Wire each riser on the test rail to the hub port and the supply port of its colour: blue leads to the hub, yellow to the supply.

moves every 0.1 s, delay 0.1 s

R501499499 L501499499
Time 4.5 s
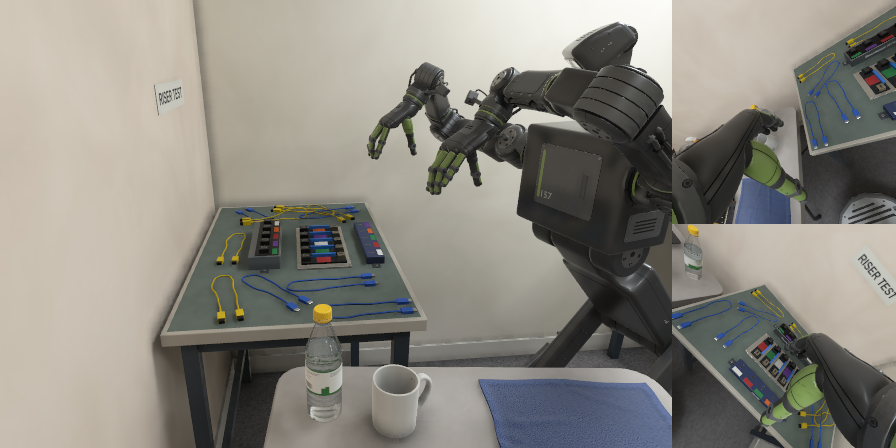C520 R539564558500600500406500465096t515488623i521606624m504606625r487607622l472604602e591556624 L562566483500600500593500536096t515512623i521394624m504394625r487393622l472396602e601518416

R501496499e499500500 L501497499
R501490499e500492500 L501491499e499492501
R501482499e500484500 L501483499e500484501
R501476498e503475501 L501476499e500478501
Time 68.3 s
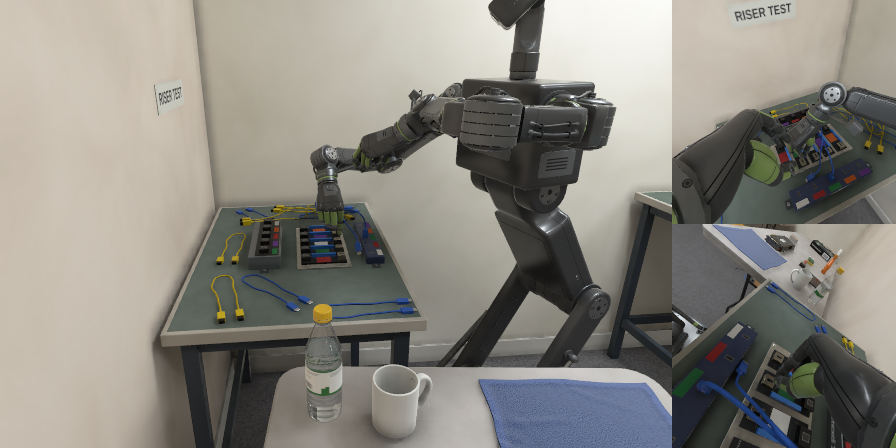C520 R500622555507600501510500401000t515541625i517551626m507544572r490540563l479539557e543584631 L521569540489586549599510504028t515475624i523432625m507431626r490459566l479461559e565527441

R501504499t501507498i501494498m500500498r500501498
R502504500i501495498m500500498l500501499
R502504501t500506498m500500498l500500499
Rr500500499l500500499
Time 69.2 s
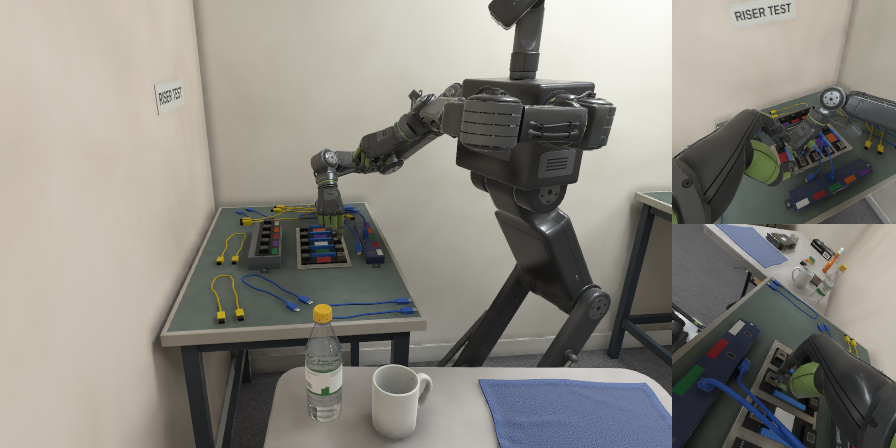C520 R500624555507600501510500401000t515542624i517553626m507544569r490541561l479540555e544584631 L521569540489586549599510504028t515475624i523432625m507431626r490459566l479461559e565527441

Rt501503499i501496499
Rt500496500i499504500m500500502r500500501l500500501
Rt500487500i498513501m499500504r500500504l500499503
Rt500483500i498518500m499500505r500499505
Rt500487500r500499503l500499503
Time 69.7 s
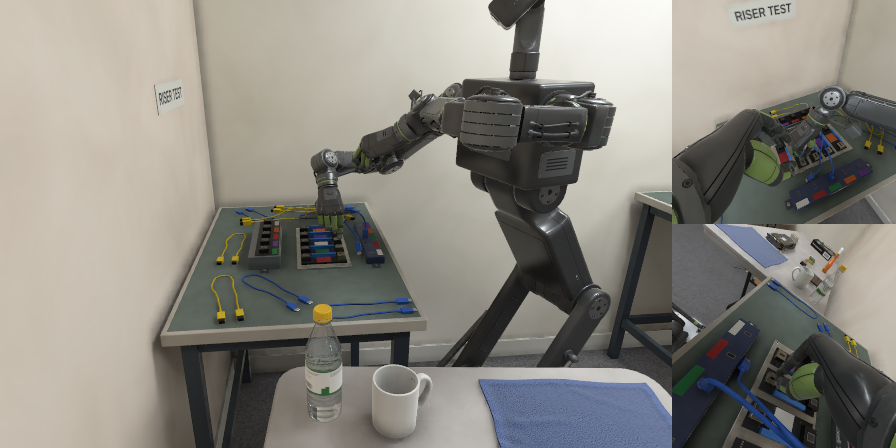C520 R500624555507600501510500401002t515533624i516557627m506544572r490540564l479539557e544584631 L521569540489586549599510504028t515475624i523432625m507431626r490459566l479461559e565527441

Rt500494500i500508498m500500502
Rr500500501
hold
R501495499i499500500
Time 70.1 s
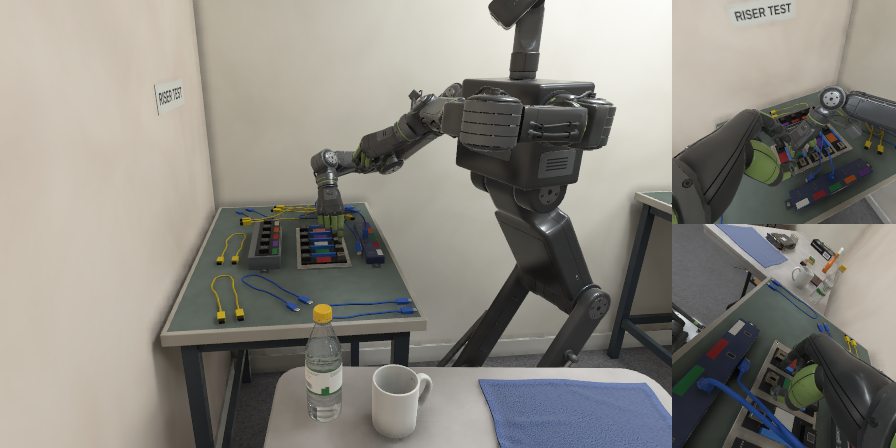C520 R500624555507600501510500401017t515524624i516569626m506544574r490540566l478539559e544584631 L521569540489586549599510504028t515475624i523432625m507431626r490459566l479461559e565527441

R501488499t500501500
R500479499
R500474500
R500476500
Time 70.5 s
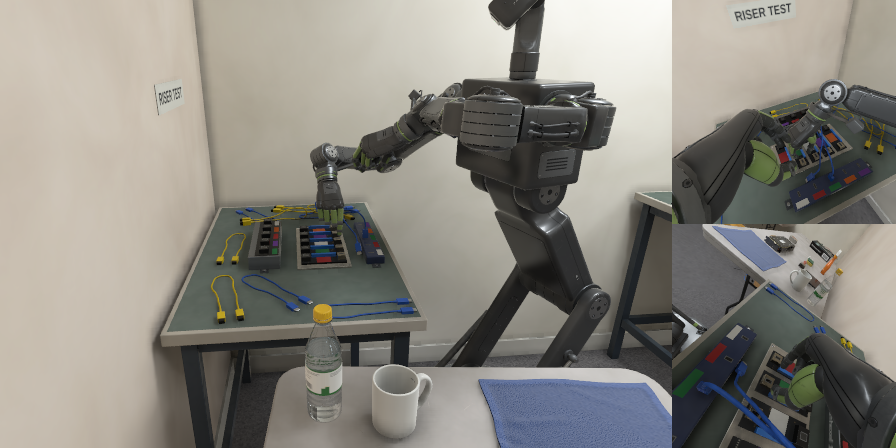C520 R500617555507600501510500401017t515525624i515569626m506544574r490540566l478539560e542582631 L521569540489586549599510504028t515475624i523432625m507431626r490459566l479461559e565527441

R501485500
R501493499
hold
hold
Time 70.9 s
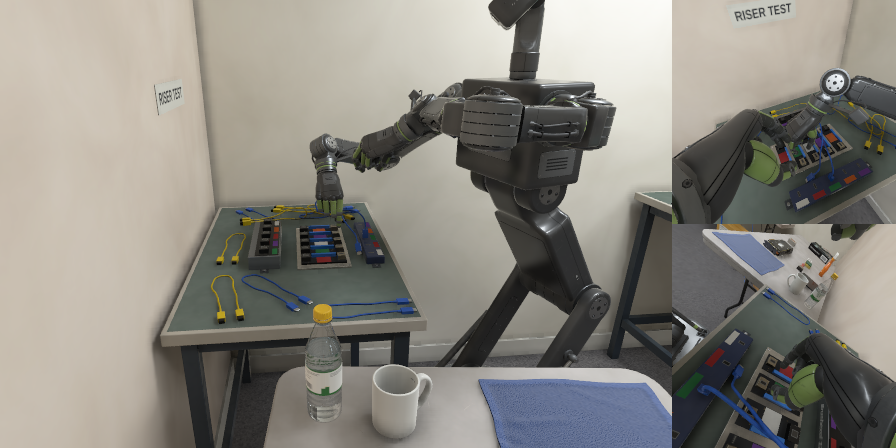C520 R500613555507600501510500401017t515525624i515569626m506544574r490540566l478539560e541581631 L521569540489586549599510504028t515475624i523432625m507431626r490459566l479461559e565527441

hold
R502489499
R502479499
R501474500
R501474500
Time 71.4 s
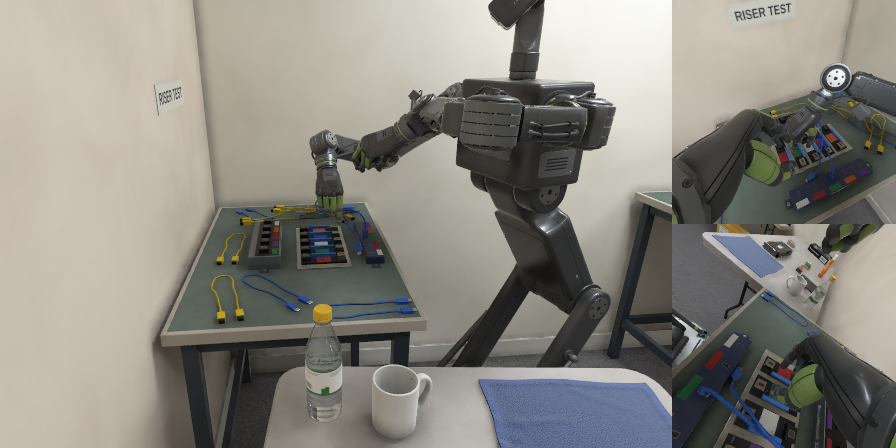C520 R500608555507600501510500401017t515525624i515569626m506544574r490540566l478539560e539579631 L521569540489586549599510504028t515475624i523432625m507431626r490459566l479461559e565527441

R502479500
R501485500
R501491500
R501495499
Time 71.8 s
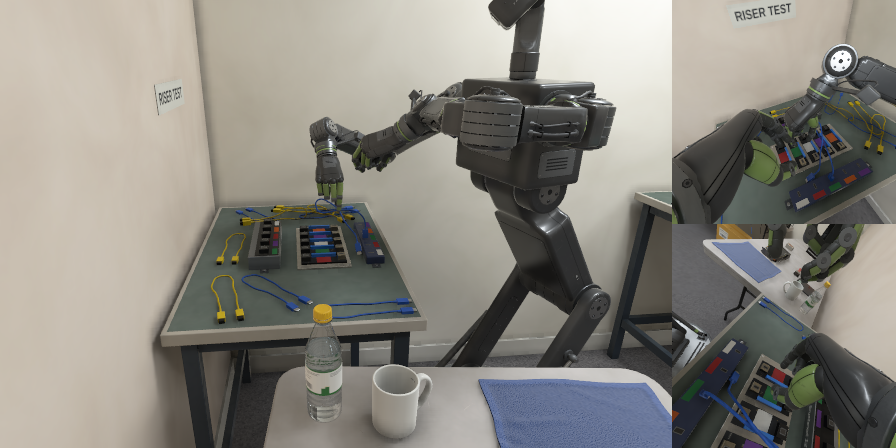C520 R500600555507600501510500400017t515525624i515569626m506544574r490540566l478539560e537577631 L521569540489586549599510504028t515475624i523432625m507431626r490459566l479461559e565527441

hold
R502499499
hold
hold
R500488499
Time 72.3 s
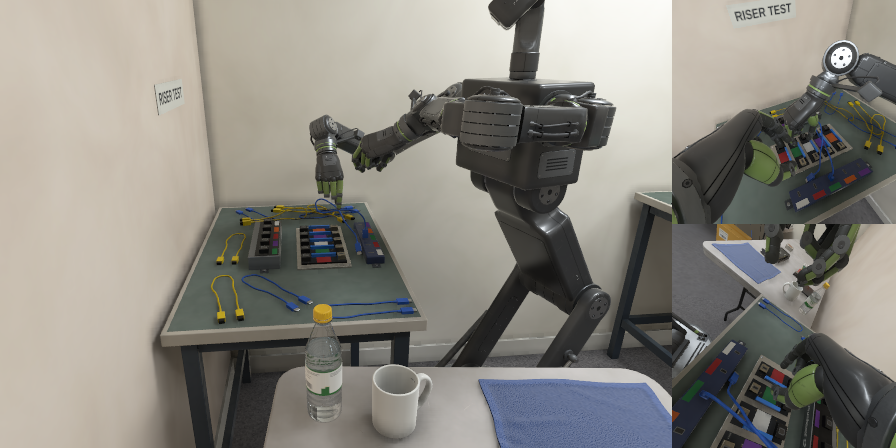C520 R500600555507600501510500400017t515525624i515569626m506544574r490540566l478539560e537576631 L521569540489586549599510504028t515475624i523432625m507431626r490459566l479461559e565527441

R498477499
R495468499
R491465499
R490467498
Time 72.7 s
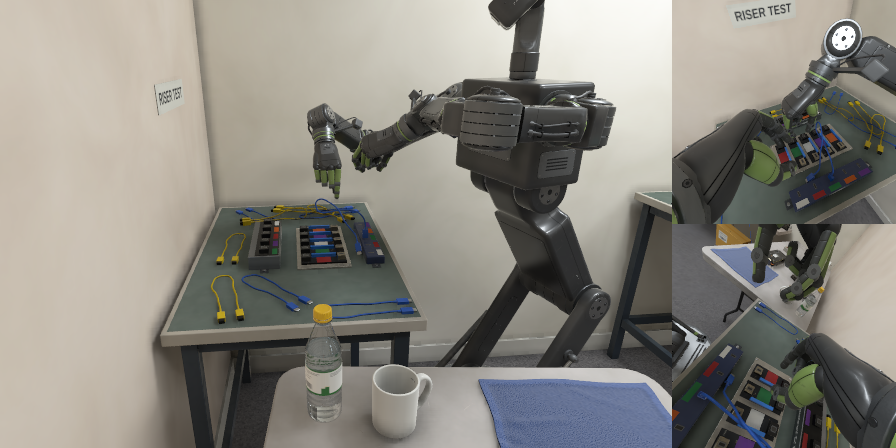C520 R497588555507600501510500400016t515525624i515569626m506544574r490540566l478539560e532572629 L521569540489586549599510504028t515475624i523432625m507431626r490459566l479461559e565527441

R490473498
R492481498
R494486499
R497492499
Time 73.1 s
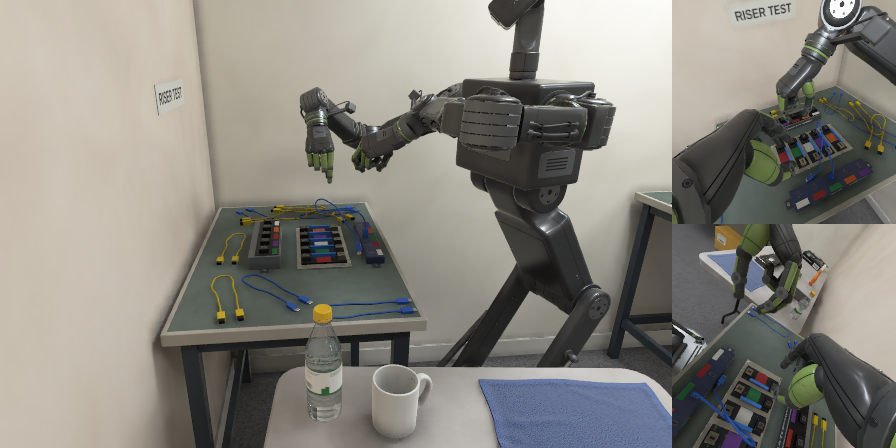C520 R493579554508600501510500400016t515525624i515569626m506544574r490540566l478539560e528568625 L521569540489586549599510504028t515475624i523432625m507431626r490459566l479461559e565527441

R500496499
hold
hold
B502496500
B506486501
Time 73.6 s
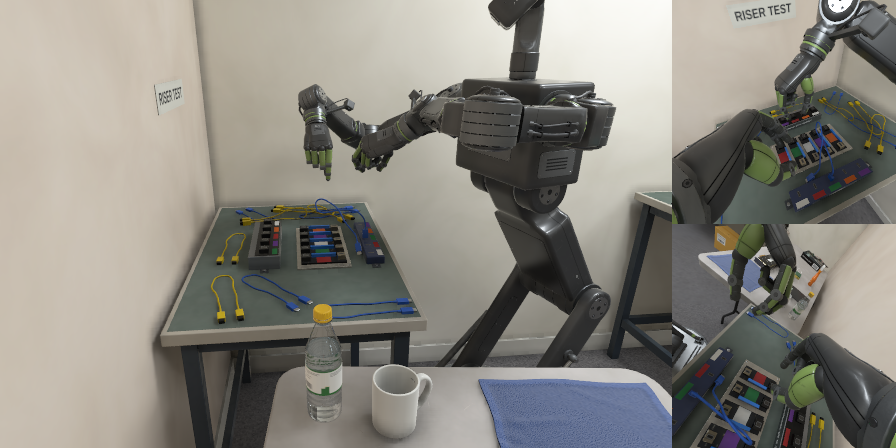C520 R492578554507600501510500400016t515525624i515569626m506544574r490540566l478539560e527568625 L521569540489586549599510504028t515475624i523432625m507431626r490459566l479461559e564527442

R500499501 B512472501
B516461502
B518458501
B516463501
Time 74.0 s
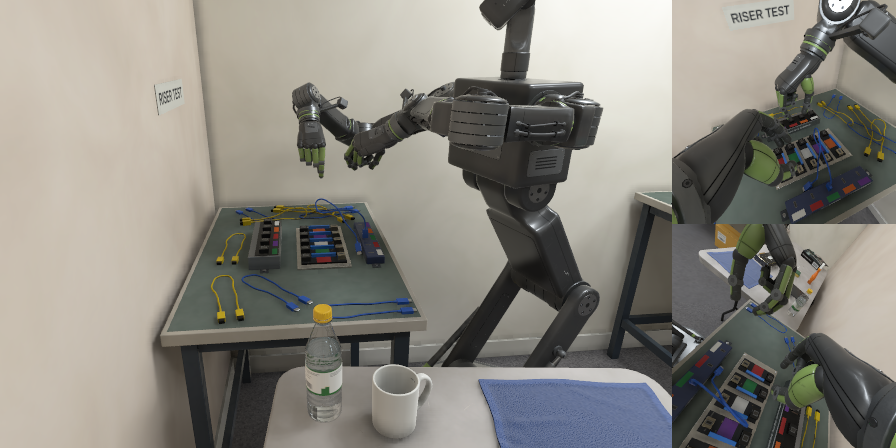C520 R483578563507600501510500401016t515525624i515569626m506544574r490540566l478539560e516568636 L512569549489586549599510505028t515475624i523432625m507431626r490459566l479461559e554527453

B511475501
B504490501
hold
hold
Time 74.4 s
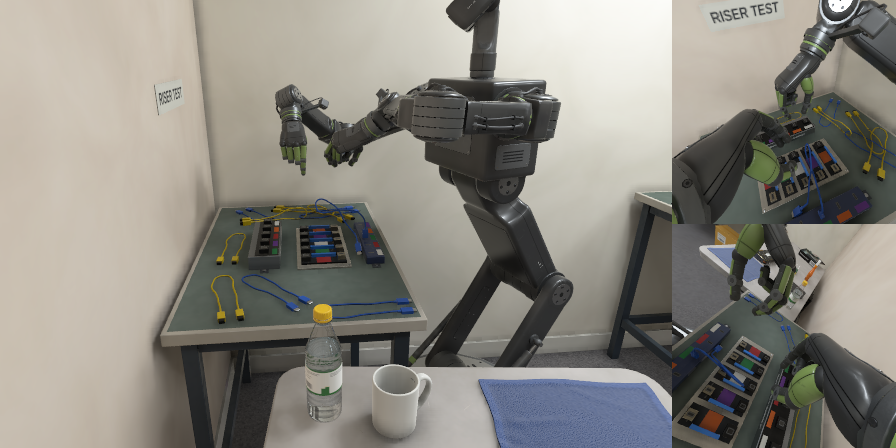C520 R475579571508600500510500401016t515525624i515569626m506544574r490540566l478539560e510568641 L504570557489587549599509505028t515475624i523432625m507431626r490459566l479461559e550527457

hold
hold
hold
hold
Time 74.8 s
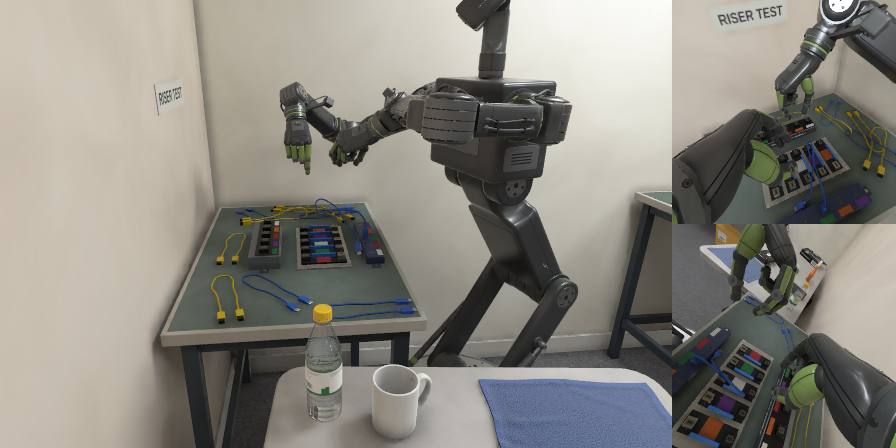C520 R477578570507600501510500401016t515525624i515569626m506544574r490540566l478539560e511568641 L506569555489586549599510505028t515475624i523432625m507431626r490459566l479461559e549527458

hold
hold
hold
R493490501500500497500 L501501503498506503500m500501500
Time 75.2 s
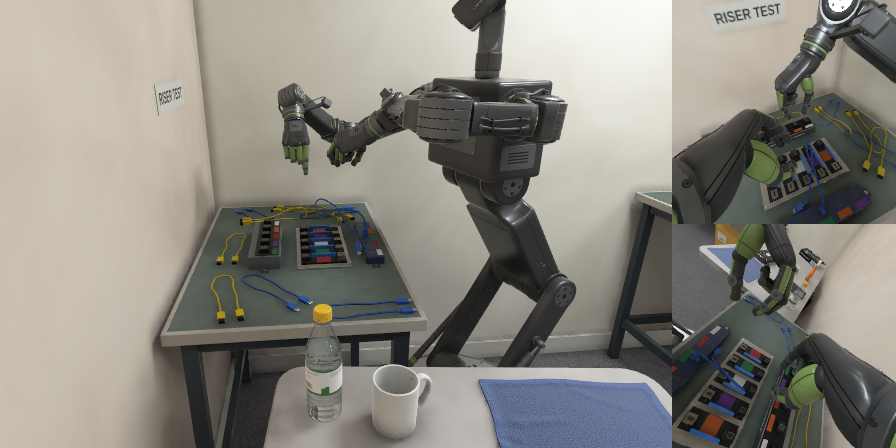C520 R476578570507600501510500401016t515525624i515569626m506544574r490540566l478539560e511568641 L506569556489586549599510505028t515475624i523432625m507431626r490459566l479461559e549527458

R481483504501500493500 L499505507495513506500t500496499m500503499
R467491505501500489500e481479479 L497507509493519509500t500497501i500502501m500503500
R459505506501500487500e481477476 L497508509492522511500t500497500i500501500m500502499
R461516506501500489500e484482474 L498509509491524512500i500502500m500501500
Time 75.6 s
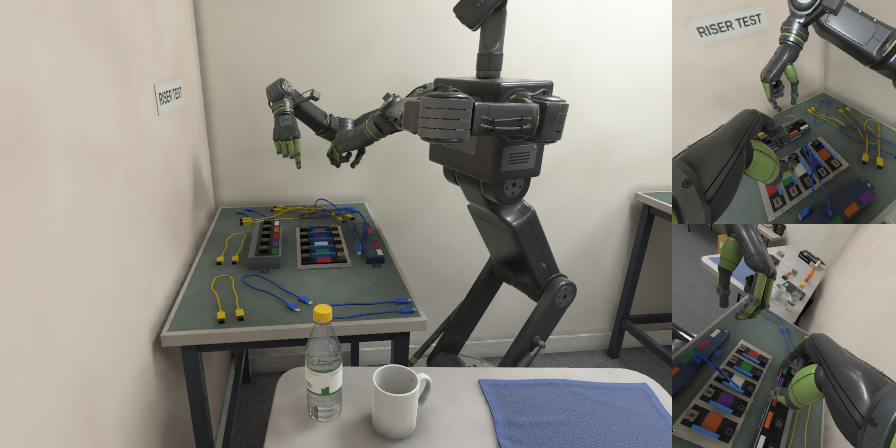C520 R466575572520598502510500401016t515525624i515569626m506544574r490540566l478539560e504560633 L505572559490589544597519483024t515473624i523433625m507434625r490459566l479461559e549527458

R471521505501500491500 L499509510491525513500t500496499i500502499m500502499
R484521503501500493500 L499509510491526513500t500501500i500499500m500499500
R493517501501500495500 L499509509491526513500t500497500i500501500m500501500
R499510500 L499510509491525512500t501492498i500503499m500503499r500500497l500500498
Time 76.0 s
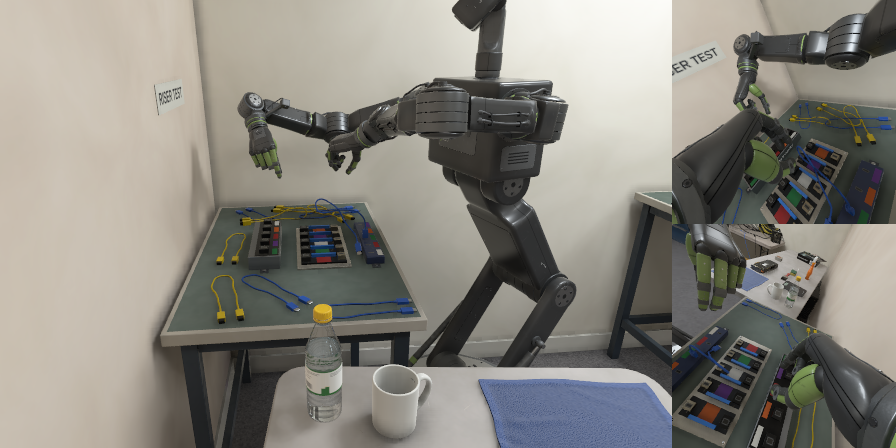C520 R456584574533594503510500401016t515525624i515569626m506544574r490540566l478539560e500557624 L503577563489593535578530446021t515471624i523434625m507435625r490459566l479461559e548523461

L499511509491525512500t501489497i499506499m499505499l501500497e494472521
L498511509491525513500t499504501i500499501m500499501r500500501l500500501e494464528
R501498500 L498511509491525513500r500500502l500500502e495460535
L499511508491525512500t499508502r500500502
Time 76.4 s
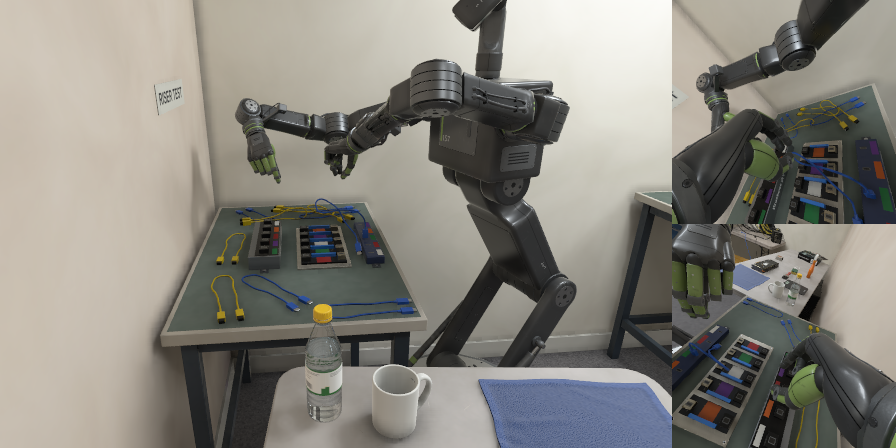C520 R455585574534594504510500401016t515525624i515569626m506544574r490540566l478539560e500557624 L501582567483595527546532417015t515466623i523436625m506437625r490460565l479461559e545509472

L498511507491526512500r500500501
L498511507491526512500m500499500
L499512506491525512500e494494532
L499512506491524512500e493504523
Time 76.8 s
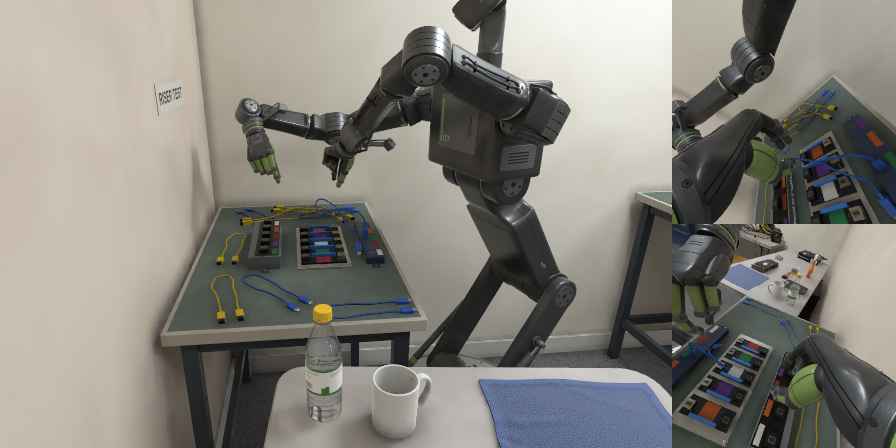C520 R455585575534594504510500401016t515525624i515569626m506544574r490540566l478539560e500557624 L500587570475594522506524403022t515471624i523435626m507435625r490460566l479461560e544501488

L499511505492523511500e493507519
L499509503493519509500e494508515
L499508502495514507500e495508510
L499508502497509505500e495510506
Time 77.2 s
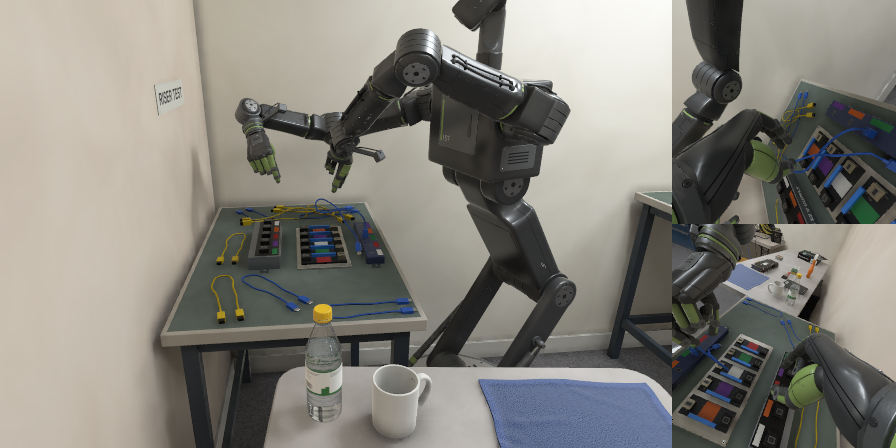C520 R455585574534594504510500401016t515525624i515569626m506544574r490540566l478539560e500557624 L498592572468592520473511404022t515471624i523435626m507435625r490460566l479461560e541503494

L498508502e495511504
L499505502500501501500e496508503
Le498504502
L501499500
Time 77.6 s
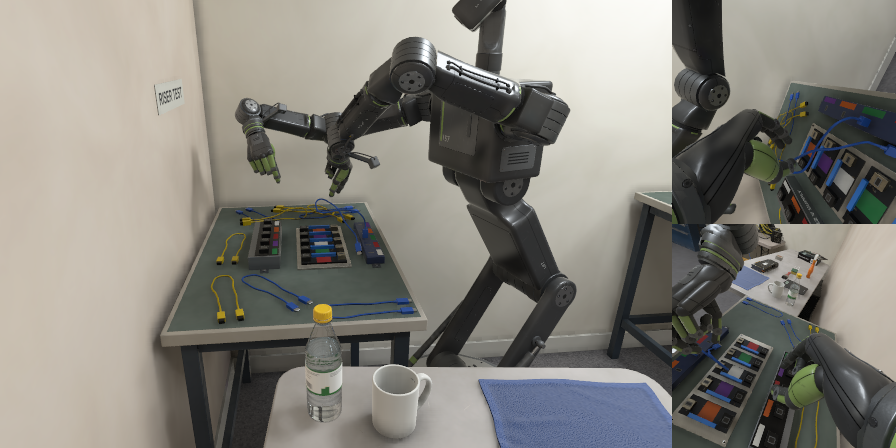C520 R455585574534594504510500401016t515525624i515569626m506544574r490540566l478539560e500557624 L497595573466592520467508406022t515471624i523435626m507435625r490460566l479461560e540506495

L502500499500500500500
hold
hold
L501505500501498504500
L500511500502496508500
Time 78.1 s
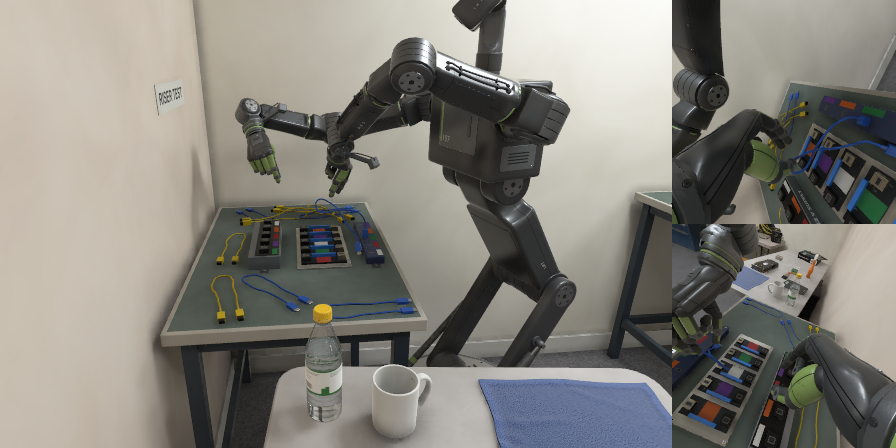C520 R455585574534594504510500401016t515525624i515569626m506544574r490540566l478539560e500557624 L497596573465591520467508406022t515471624i523435626m507435625r490460566l479461560e540507494

R502499499 L500515500503496510500
L499514500503496509500
L498512501502497506500
L497508502
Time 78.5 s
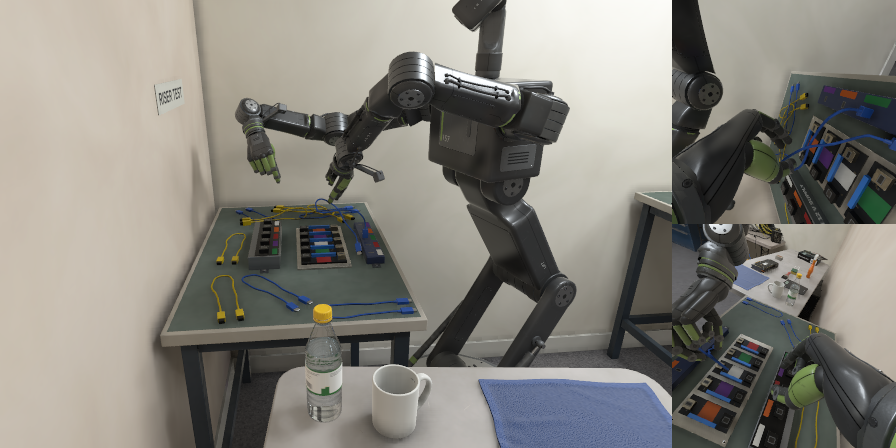C520 R455585574534594504510500401016t515525624i515569626m506544574r490540566l478539560e500557624 L496602573453586521472508404022t515471624i523435626m507435625r490460566l479461560e538516488

L498505502
L499503501
hold
hold
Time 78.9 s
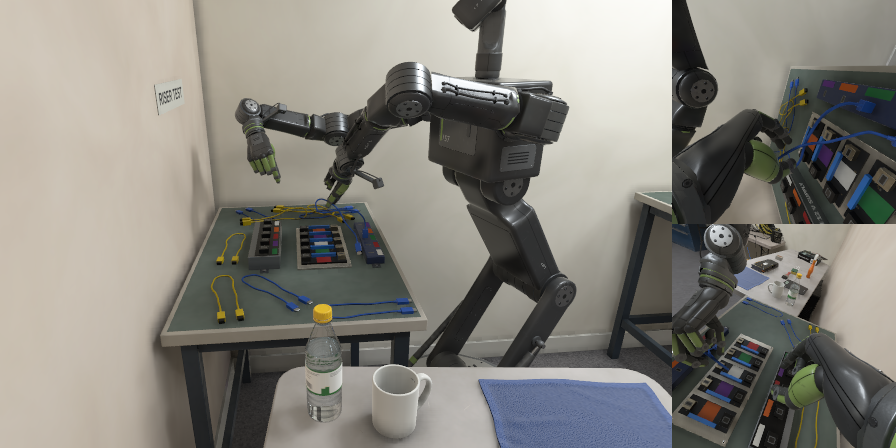C520 R455585575534594504510500401016t515525624i515569626m506544574r490540566l478539560e500557624 L494604574452585521472508404022t515471624i523435626m507435625r490460566l479461560e537518489

hold
Lt500495500i500506500m500505500
hold
Lt500495500i500506500m500505500
Lt500496500i500506500m500505500
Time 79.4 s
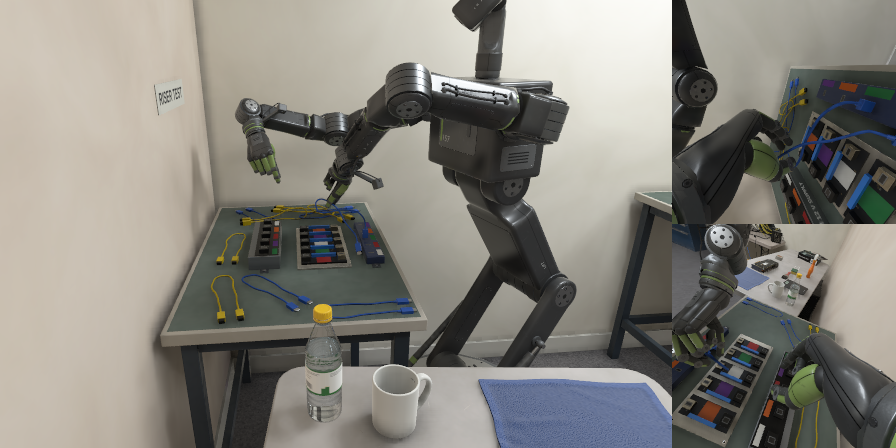C520 R455585574534594504510500401016t515525624i515569626m506544574r490540566l478539560e500557624 L494604574452585521472508404013t515467624i523440626m507439625r490460566l479461560e537518489

Lt500496500i500506500m500505500
Lt500496500i500507500m500505500
Lt500496500i500507499m500505500
Lt500495500i500507498m500506500
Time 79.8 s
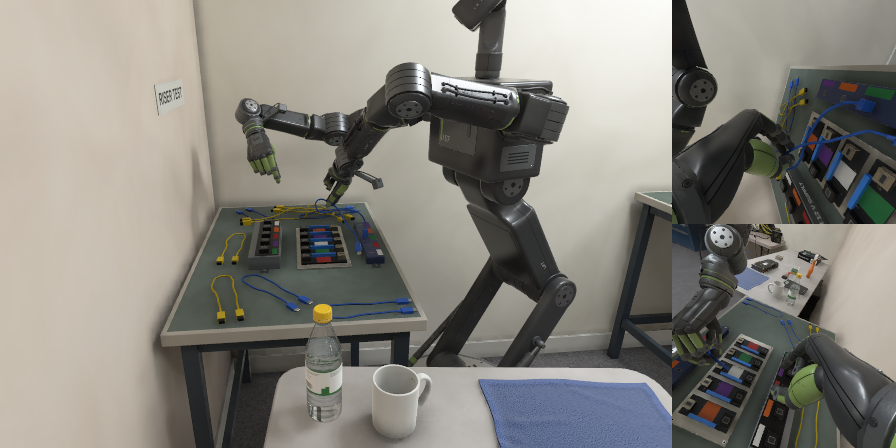C520 R455585574534594504510500401016t515525624i515569626m506544574r490540566l478539560e500557624 L494604574452585521472508404003t515463625i524447626m507445626r490460566l479461560e537518489

Lt500494499i500506498m500506499
Lt500498499m500507499
Lt500493498i498503499m499504498
Lt501488497i498504499m499505497r500500498l500499498
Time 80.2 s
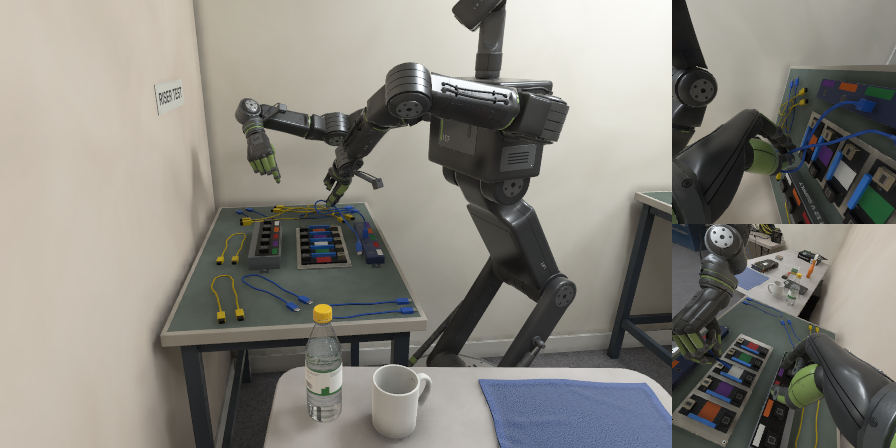C520 R455585574534594504510500401016t515525624i515569626m506544574r490540566l478539560e500557624 L494604574452585521472508404000t515464625i525450625m507449627r490460566l479461560e537518489

Lt501483495i497506498m499506496r500500497l501500497
Lr500500497l501500497
Li498507497m499507496r500500497l501499497
Lr500500497l501500497
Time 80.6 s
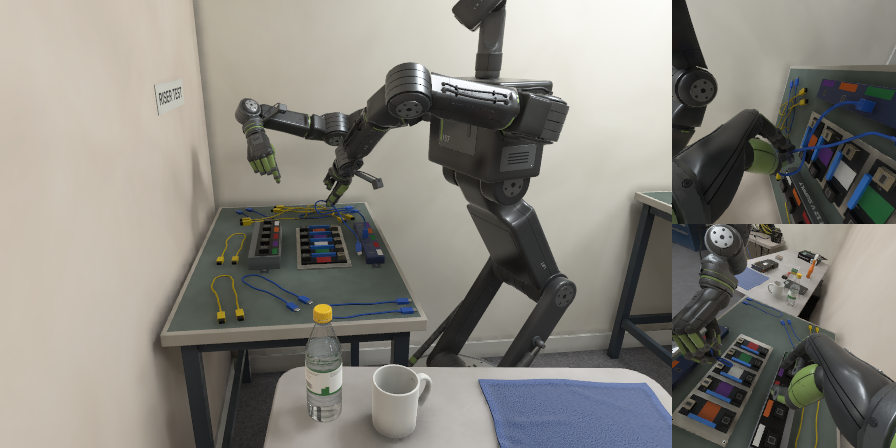C520 R455585574534594504510500401016t515525624i515569626m506544574r490540566l478539560e500557624 L494604574452585521472508404000t515462625i523450626m507449626r490460563l479461557e537518489

Lr500500497l500500498
Lr500500497l500500498
Lr500499497l500500498
L502495499l500499498
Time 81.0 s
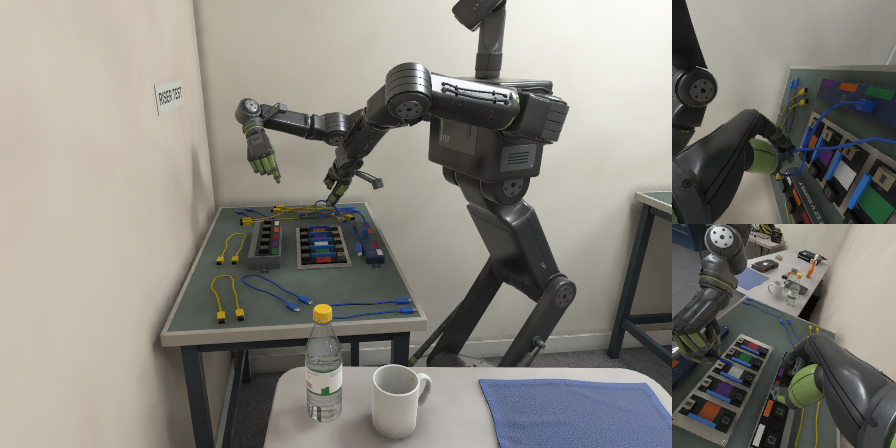C520 R455585574534594504510500401016t515525624i515569626m506544574r490540566l478539560e500557624 L494604574452585521472508404000t515461625i524450625m507448626r490460559l479460553e537518489

L502487497r500499498
L503482496500497502500l500499499
L503483495499492505500r500499499l500499499
L505485493498487508500e505491489
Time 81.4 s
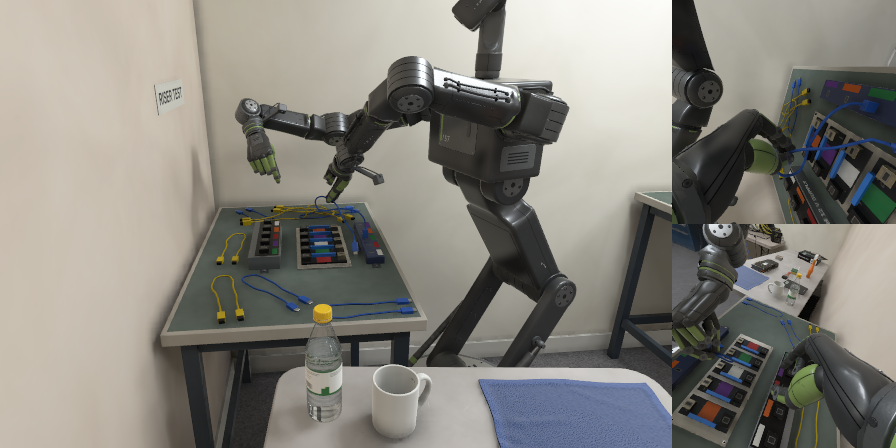C520 R455585574534594504510500401016t515525624i515569626m506544574r490540566l478539560e500557624 L495599573449584519475507403000t515461625i524450625m507448626r490459557l478459552e539513487

L506484491498482512500r499499499e503504483
L508484487497478514500r499499499e501518479
L508484485496475515500e499521485
L507486483496474515500e496517499
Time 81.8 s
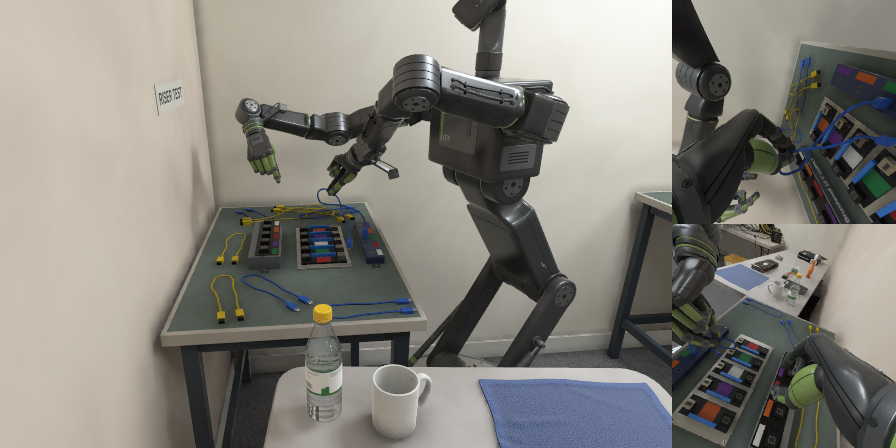C520 R455585574534594504510500401016t515525624i515569626m506544574r490540566l478539560e500557624 L496593568433574500502502400000t515461625i524450625m507448626r490458556l478459551e540518480

L507487483497475516500e494520507
L506487484497476516500e493521513
L506490484497478514500e493507525
L505492487497482512500e494496529
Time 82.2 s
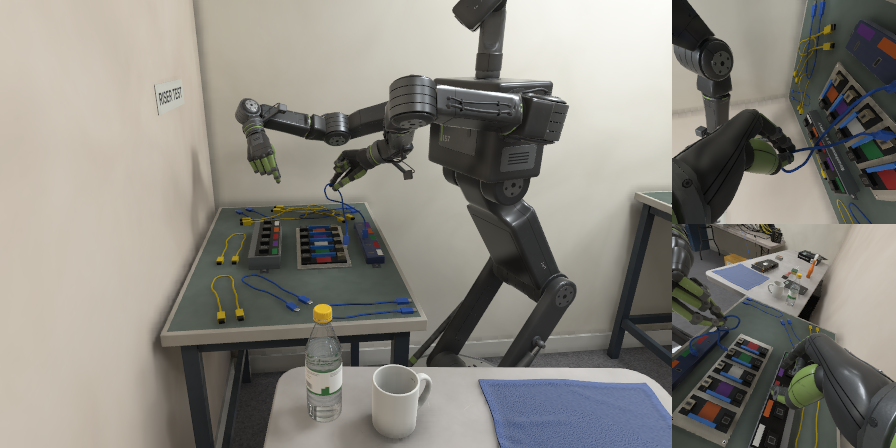C520 R455586574534594504510500401016t515525624i515569626m506544574r490540566l478539560e500558624 L498587560424558470537501407000t515461625i524450625m507448626r490457556l478459551e537524485

L503494490498487509500
L502498493499491505500
L501498496499495503500
hold
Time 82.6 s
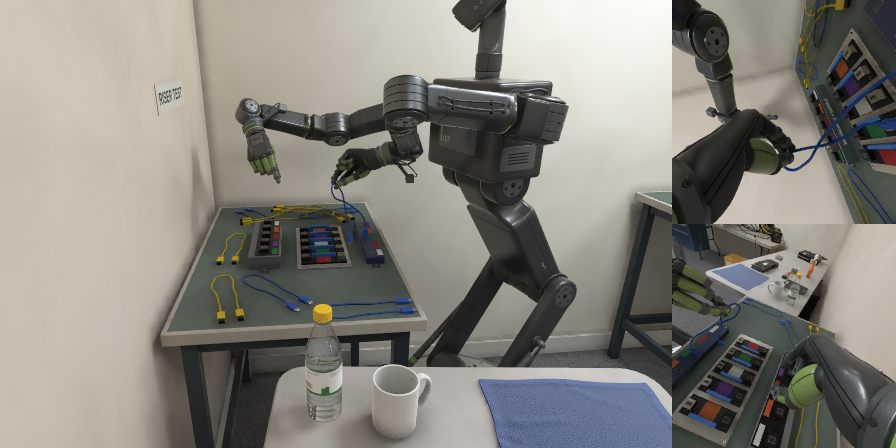C520 R455585575534594504510500401016t515525624i515569626m506544574r490540566l478539560e500558624 L499585556424549456552504415000t515461625i524450625m507448626r490457556l478459551e536523491

hold
hold
hold
hold
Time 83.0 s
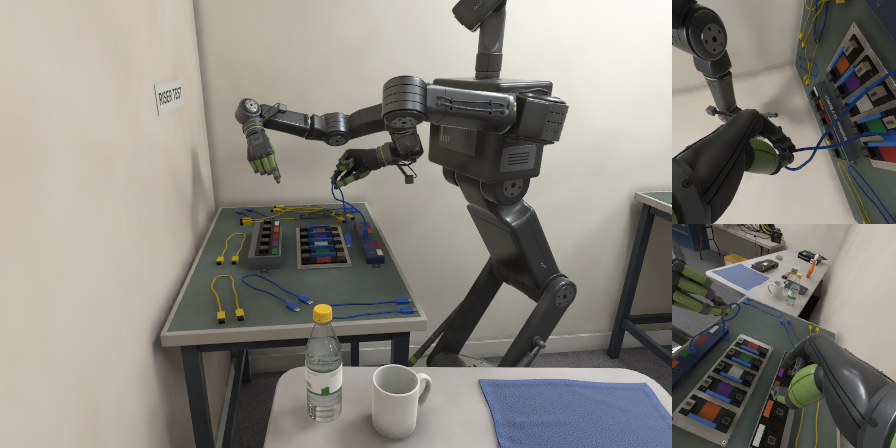C520 R455585574534594504510500401016t515525624i515569626m506544574r490540566l478539560e500558624 L499585556424548455553504415000t515461625i524450625m507448626r490457556l478459551e536523492

hold
hold
hold
hold
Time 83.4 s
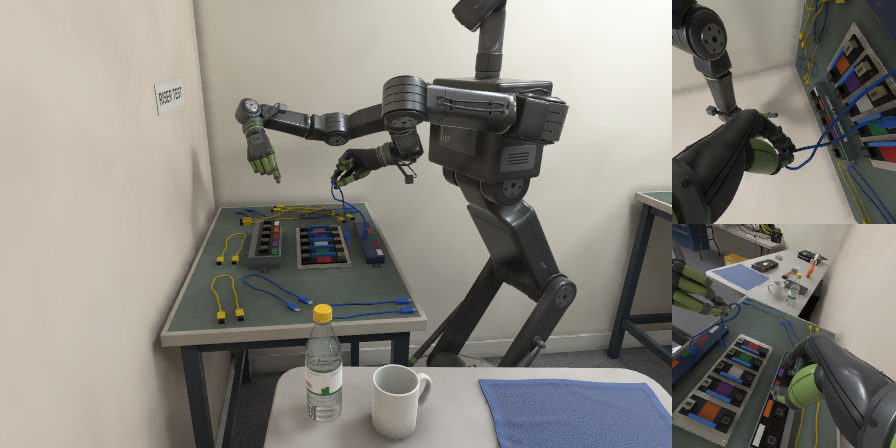C520 R455585574534594504510500401016t515525624i515569626m506544574r490540566l478539560e500558624 L499585556424548455553504415000t515461625i524450625m507448626r490457556l478459551e536523492

hold
hold
hold
hold
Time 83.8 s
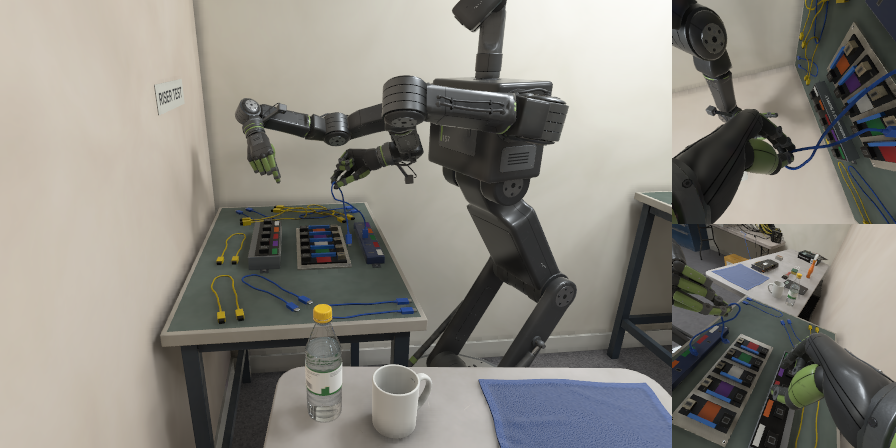C520 R455585574534594504510500401016t515525624i515569626m506544574r490540566l478539560e500558624 L499585556424548455553504415000t515461625i524450625m507448626r490457556l478459551e536523492

hold
hold
hold
hold
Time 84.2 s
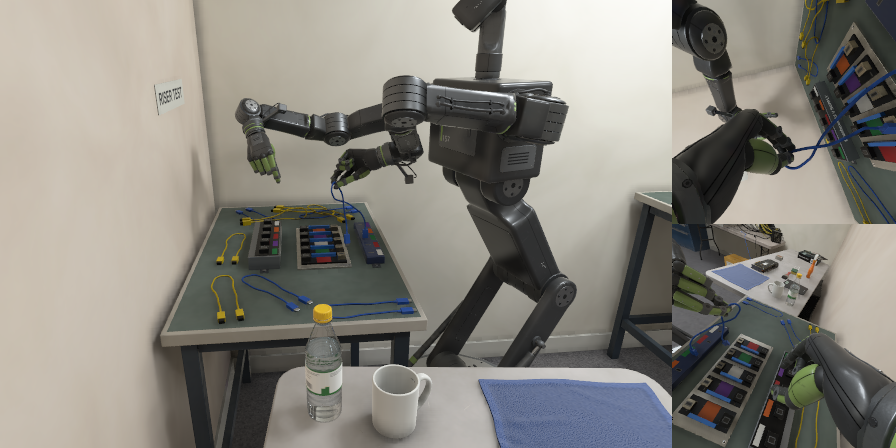C520 R455585574534594504510500401016t515525624i515569626m506544574r490540566l478539560e500558624 L499585556424548455553504415000t515461625i524450625m507448626r490457556l478459551e536523492

hold
hold
hold
hold
